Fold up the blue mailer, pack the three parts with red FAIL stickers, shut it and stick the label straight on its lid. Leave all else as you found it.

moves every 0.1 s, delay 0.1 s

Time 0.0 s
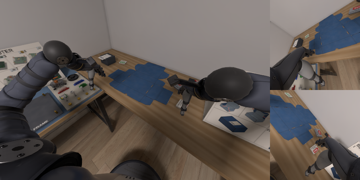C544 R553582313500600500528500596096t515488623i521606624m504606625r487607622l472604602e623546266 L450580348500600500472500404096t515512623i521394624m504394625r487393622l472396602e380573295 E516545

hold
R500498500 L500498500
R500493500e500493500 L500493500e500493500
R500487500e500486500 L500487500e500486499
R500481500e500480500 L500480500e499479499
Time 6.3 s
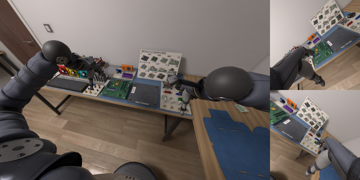C544 R553582313500600500528500596072t515488623i516605624m506544575r490540566l479539560e623545266 L449580348500600500472500404096t515512623i521394624m504394625r487393622l472396602e380573294 E516545

R502500499 L501499500 B503500502
B510500500
B521500500
B532500500
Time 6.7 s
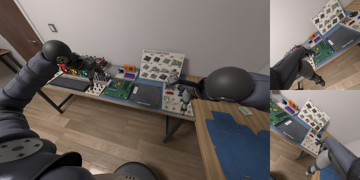C544 R553581313500600500528500596072t515488623i516605624m506544575r490540566l479539560e624545268 L450579348500600500472500404096t515512623i521394624m504394625r487393622l472396602e381573297 E516545

B542500500
B550500500
B557500500
B562500500
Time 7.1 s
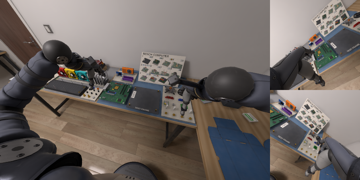C544 R553582313500600500528500596072t515488623i516605624m506544575r490540566l479539560e624545269 L450580348500600500472500404096t515512623i521394624m504394625r487393622l472396602e381573298 E516545

B566500500
B568500500
B569500500
B567500501
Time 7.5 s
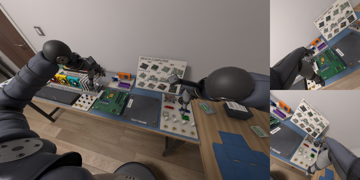C544 R553582313500600500528500596072t515488623i516605624m506544575r490540566l479539560e624545269 L449580348500600500472500404096t515512623i521394624m504394625r487393622l472396602e381573298 E516545

B564500501
B558500501
B552500500
B544500500
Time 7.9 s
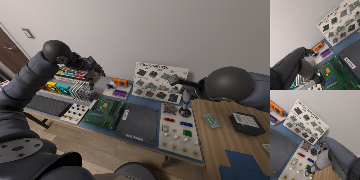C545 R553582313500600500528500596072t515488623i516605624m506544575r490540566l479539560e624545268 L449580348500600499472499404096t515512623i521394624m504394625r487393622l472396602e381573297 E516545

R499499498 B535500500
B525500500
B515500500
B505500499
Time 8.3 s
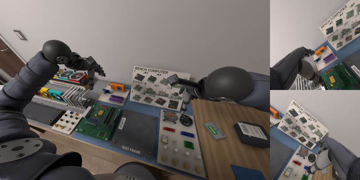C545 R553582313500600499528501596072t515488623i516605624m506544575r490540566l479539560e623545265 L449580348500600499472499404096t515512623i521394624m504394625r487393622l472396602e380573294 E516545

B500500495
B499500488
B500500480
R502501501 L502501502 B500500472
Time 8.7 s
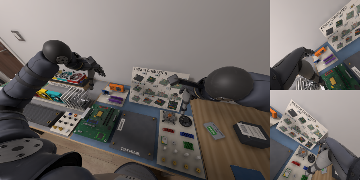C544 R553582313500600500528500596072t515488623i516605624m506544575r490540566l479539560e624545265 L450580348500600500472500404096t515512623i521394624m504394625r487393622l472396602e381573296 E516545

B500500465
B500500458
L501499498 B500500453
B500500447
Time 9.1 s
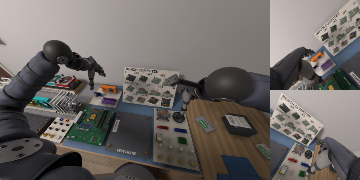C544 R553582313500600500528500596072t515488623i516605624m506544575r490540566l479539560e624545263 L450580348500600500472500404096t515512623i521394624m504394625r487393622l472396602e382573297 E516545

R501500500 B500500441
B500500436
B500500431
L501499500 B500500427
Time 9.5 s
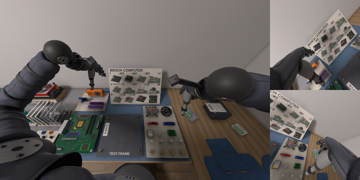C544 R553582313500600500528500596072t515488623i516605624m506544575r490540566l479539560e625545262 L450580348500600500472500404096t515512623i521394624m504394625r487393622l472396602e383573298 E516545

B500500423
B500500421
B500500418
B500500416
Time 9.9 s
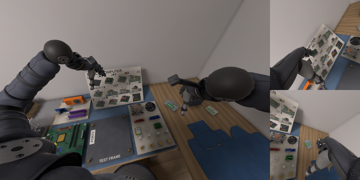C544 R553582313500600500528500596072t515488623i516605624m506544575r490540566l479539560e623545265 L450580348500600500472500404096t515512623i521394624m504394625r487393622l472396602e381573295 E516545

B500500414
R501500499 B500500414
B500500414
B500500415
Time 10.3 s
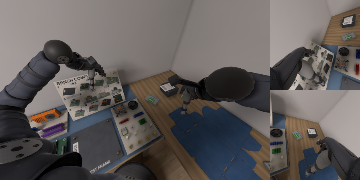C544 R554582313500600500528500596072t515488623i516605624m506544575r490540566l479539560e625546261 L450580348500600500472500404096t515512623i521394624m504394625r487393622l472396602e383573299 E516545

B500500417
B500500419
L500500499 B500500421
B500500424
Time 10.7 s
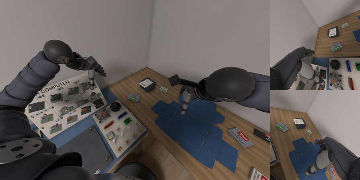C544 R554582313500600500528500596072t515488623i516605624m506544575r490540566l479539560e623546265 L450580348500600500472500404096t515512623i521394624m504394625r487393622l472396602e381573295 E516545

B500500428
B500500433
B500500438
R499499500 B500500443
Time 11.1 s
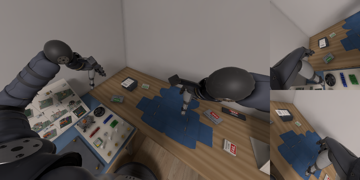C544 R553582313500600500528500596072t515488623i516605624m506544575r490540566l479539560e624546262 L450580348500600500472500404096t515512623i521394624m504394625r487393622l472396602e382573298 E516545

L499500500 B500500449
R499500500 B500500455
B500500462
L499500499 B500500469
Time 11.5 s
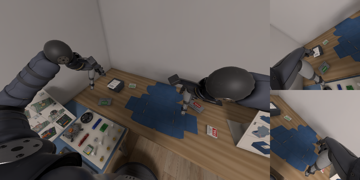C544 R553582313500600500528500596072t515488623i516605624m506544575r490540566l479539560e623545266 L450580348500600500472500404096t515512623i521394624m504394625r487393622l472396602e380573295 E516545

B500500476
R499500500 B500500483
L499500500 B500500490
hold
